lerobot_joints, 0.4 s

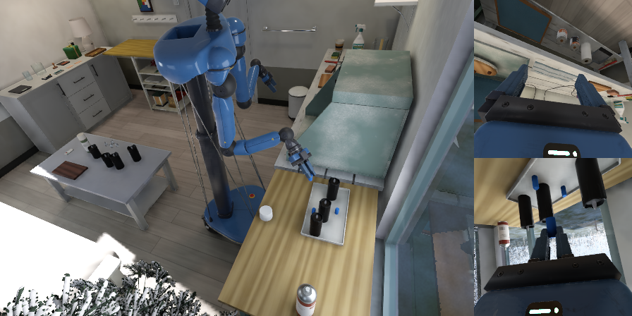R joints 5 -11 125 -35 -75 42, 463 -377 1060, 50 -61 -62, 77 63 0, 17. L joints 76 1 120 35 -108 -61, 288 541 1050, 57 0 -82, 0 100 0, 94. Torso joints 801. Base. Camera 318 -1286 1993, -16 73 -66, 99 11 -12
{"right_j1.pos": 5.5, "right_j2.pos": -10.8, "right_j3.pos": 124.9, "right_j4.pos": -35.1, "right_j5.pos": -75.4, "right_j6.pos": 42.2, "right_grip.pos": 18, "left_j1.pos": 75.9, "left_j2.pos": 1.1, "left_j3.pos": 119.7, "left_j4.pos": 35.3, "left_j5.pos": -107.8, "left_j6.pos": -60.9, "left_grip.pos": 100, "t1.pos": 801.4, "forward.pos": 0.0, "left.pos": 0.0, "turn_left.pos": 0.0}

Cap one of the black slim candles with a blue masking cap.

{"right_j1.pos": 5.5, "right_j2.pos": -10.8, "right_j3.pos": 125.0, "right_j4.pos": -35.1, "right_j5.pos": -75.4, "right_j6.pos": 42.2, "right_grip.pos": 10, "left_j1.pos": 76.0, "left_j2.pos": 1.1, "left_j3.pos": 119.7, "left_j4.pos": 35.3, "left_j5.pos": -107.8, "left_j6.pos": -60.9, "left_grip.pos": 100, "t1.pos": 801.4, "forward.pos": -0.1, "left.pos": 0.0, "turn_left.pos": 0.0}
